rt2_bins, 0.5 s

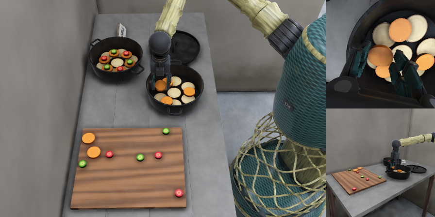R 568 -380 888, -1 0 -100, -90 44 1, 51. Base. Camera 993 575 1993, -26 -57 -78, -91 42 0

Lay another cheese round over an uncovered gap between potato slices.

0 128 128 104 128 128 128 141 128 128 128
